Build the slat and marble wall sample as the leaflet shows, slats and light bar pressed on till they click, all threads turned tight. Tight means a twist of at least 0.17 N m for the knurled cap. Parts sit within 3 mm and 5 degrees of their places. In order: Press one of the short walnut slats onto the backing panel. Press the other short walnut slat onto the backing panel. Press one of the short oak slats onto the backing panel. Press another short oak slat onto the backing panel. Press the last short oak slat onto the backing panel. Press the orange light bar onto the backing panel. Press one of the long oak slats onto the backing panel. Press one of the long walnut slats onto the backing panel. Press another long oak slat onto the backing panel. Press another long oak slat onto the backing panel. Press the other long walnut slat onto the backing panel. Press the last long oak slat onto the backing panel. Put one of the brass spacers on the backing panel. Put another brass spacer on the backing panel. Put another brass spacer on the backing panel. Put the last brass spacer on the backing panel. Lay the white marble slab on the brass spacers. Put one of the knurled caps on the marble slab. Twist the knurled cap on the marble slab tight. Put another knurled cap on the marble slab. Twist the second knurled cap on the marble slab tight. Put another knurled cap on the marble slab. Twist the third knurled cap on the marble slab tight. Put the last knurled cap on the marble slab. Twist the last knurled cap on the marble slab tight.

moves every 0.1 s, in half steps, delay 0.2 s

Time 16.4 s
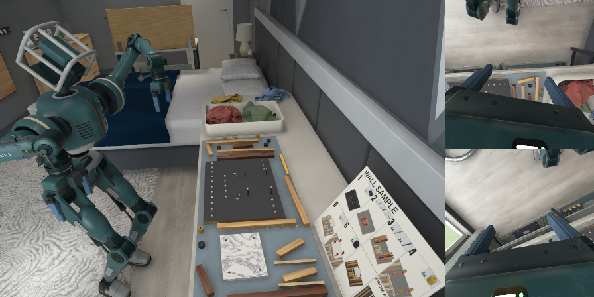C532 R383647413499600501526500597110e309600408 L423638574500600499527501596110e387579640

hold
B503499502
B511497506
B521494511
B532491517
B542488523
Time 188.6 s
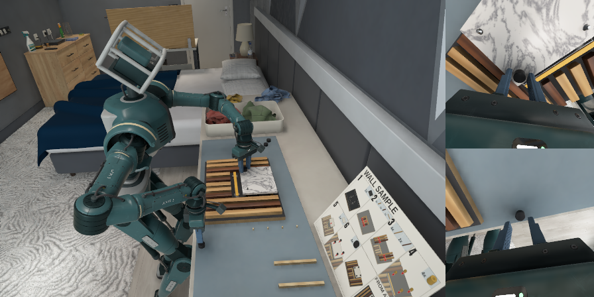C532 R471701426499600500503500400035e414626381 L517698519499600499431499428032e487642589

L500500500500380500500
L500500500500380500500
L500500500502380501500
L498500499502380501500
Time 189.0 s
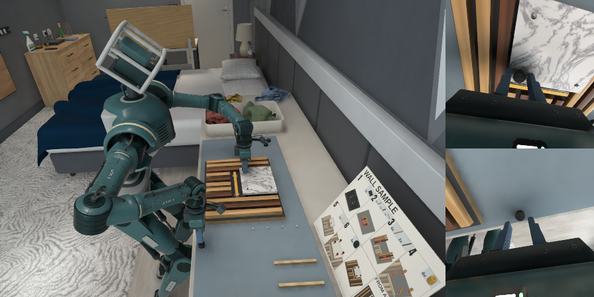C532 R471701426499600500503500400035e414626381 L517698519500600499512499401032e487645589

L498500499500380500500
L500500500500378500500
L500500500500380500500
L501500498500388500468
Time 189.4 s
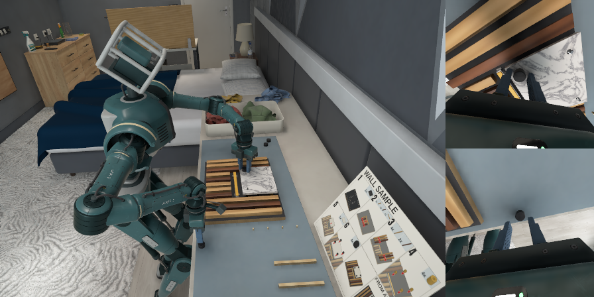C532 R471701426499600500503500400035e414626381 L517698519500600499585500447032e486648588

L501500498500430500500
L500502500500474500500
L500500500
L500500500500500500500
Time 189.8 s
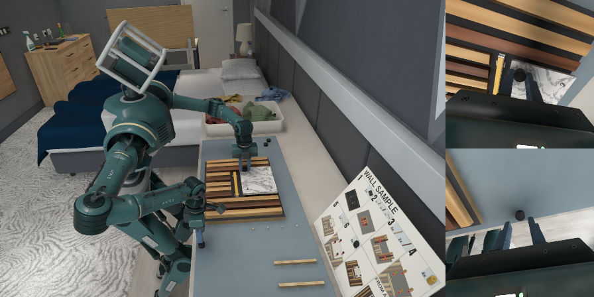C532 R471701426499600500503500400035e414626381 L517698519499600499600501509024e485651588

hold
hold
L500500500500550500500
L500502500500600500500
L500502500500618500500
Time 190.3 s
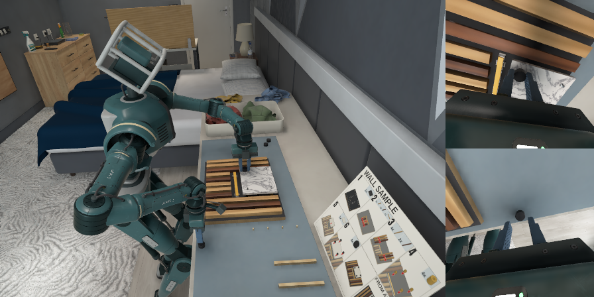C532 R471701426499600500503500400035e414626381 L517698519500600499600501506024e485651588

L500502500500618500500
L502502501500620500500
L503502500500622500500
L503502500500622500500
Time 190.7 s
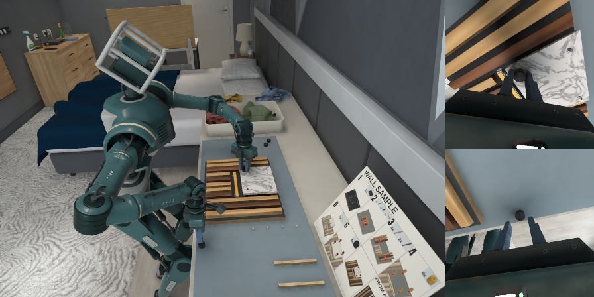C532 R471701426499600500503500400035e414626381 L516698519499600499569500428024e486648588

L503502500500620500500
L503502500498620499500
L503502500498620499500
L503502497498620499500
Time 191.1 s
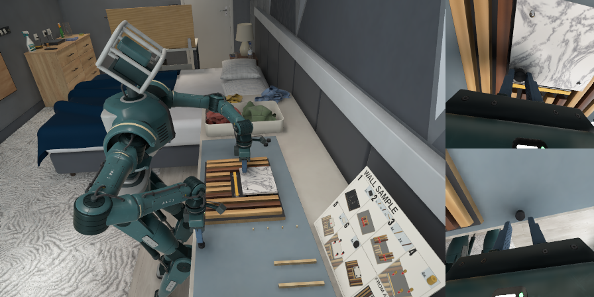C532 R470701426499600500503500400035e414626381 L516698519499600499487499401024e487644589

L503502497498620499500
L503502497498620499500
L503502497498620499500
L501502496498620499500
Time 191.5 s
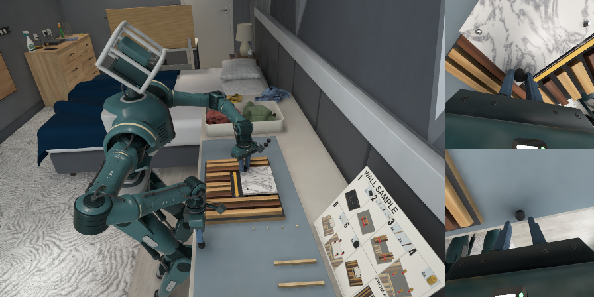C532 R471701427499600500503500400035e415626381 L516698519499600500415499448024e487642589

L500502497498620499500
L500502497500620500500
L500502497500620500500
L500502497499622502500
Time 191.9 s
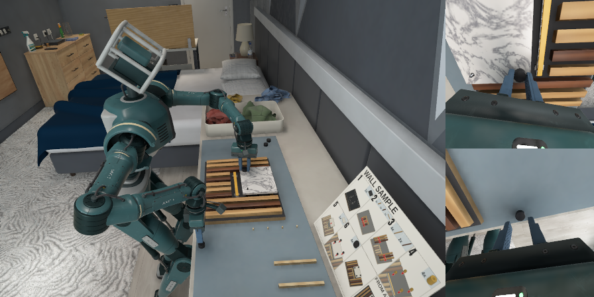C532 R471701426499600500503500400035e414626381 L517698519500600499406500533024e488640589

L500502497499622502500
L498502499500620500500
L498502499500620500500
L498502499500622500500
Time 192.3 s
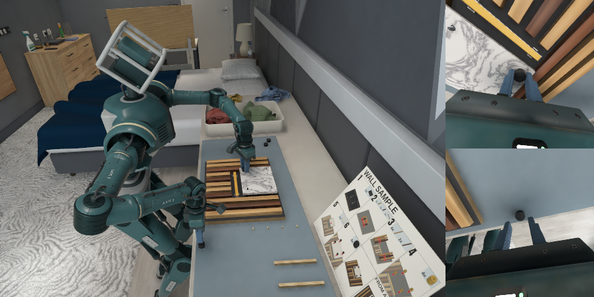C532 R471701426499600500503500400035e414626381 L517698519499600499466500594024e488638589

L498502499499622502500
L497502500499622502500
L497502500500612500500
L499502502500572500500
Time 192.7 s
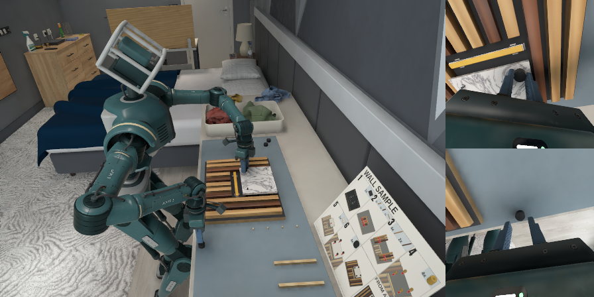C532 R471701426499600500503500400035e414626381 L517698519499600499552501585024e488636589

hold
hold
hold
L499502502500500500510
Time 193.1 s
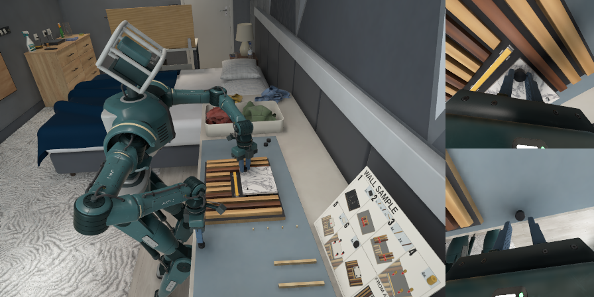C532 R471701426499600500503500400035e414626381 L517698519500600499583501556024e488636589

L499502502500500500508
hold
L502498501500498500500
L500498500500474500500
L501500498500428500500
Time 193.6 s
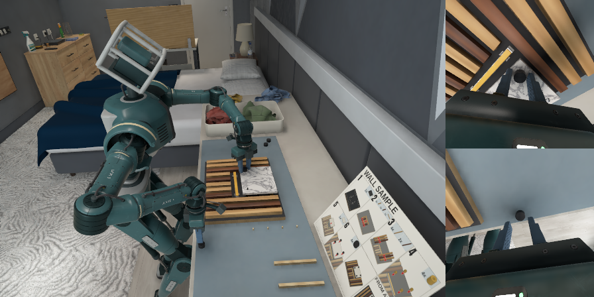C532 R471701426499600500503500400035e414626381 L516699519499600499583501555032e488636589

L500500500500396500500
L500500500500386500500
L500500500500384500500
L500500500500384500500
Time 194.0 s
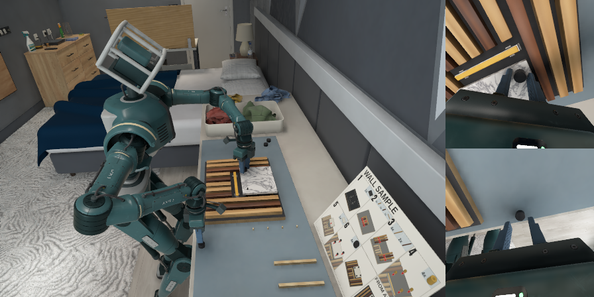C532 R471701426499600500503500400035e414626381 L517699519500600499551501586032e488637589

L500500500500384500500
L500500500500384500500
L500500500500384500500
L500500500500384500500
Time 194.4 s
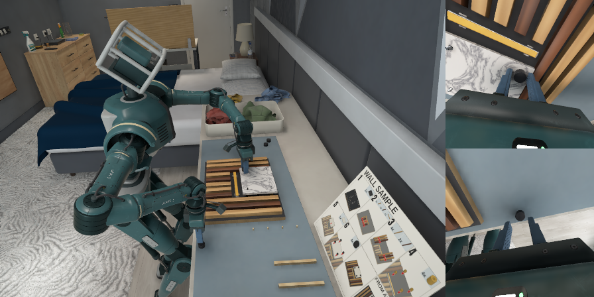C532 R471701426499600500503500400035e414626381 L517699519500600499469501595032e488638589

L500500500500386500500
L500500500500386500500
L500500500500384500500
L500500500500384500500
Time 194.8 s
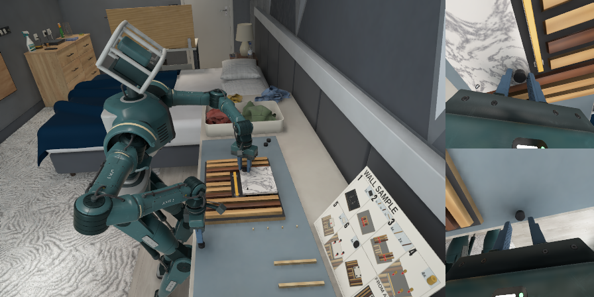C532 R471701426499600500503500400035e414626381 L517699519500600499408500539032e488639589

L500500500500384500500
L500500500500384500500
L500502500500386500500
L500502500500384500500
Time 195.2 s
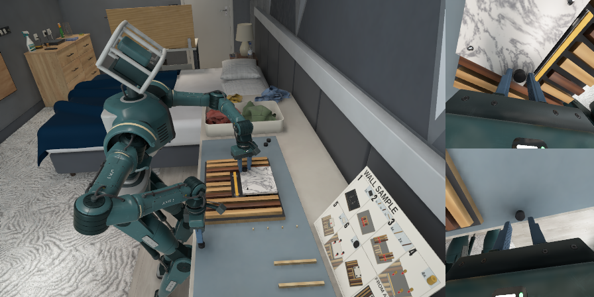C532 R471701426499600500503500400035e414626381 L517699519500600499410499456032e487641589

L501500498500384500500
L501498498500386500500
L500500500500386500500
L500500500500386500500
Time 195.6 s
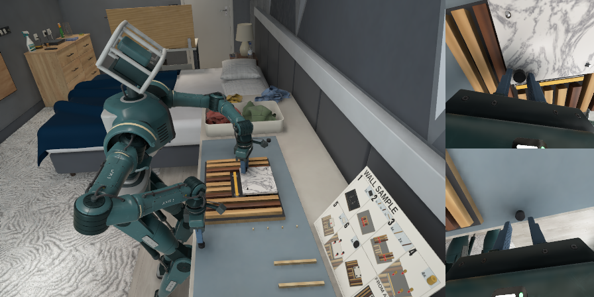C532 R471701426499600500503500400035e414626381 L517699519499600499474499403032e487644589

L500500500500410500468
L498500499500456500500
L498500499500488500500
hold
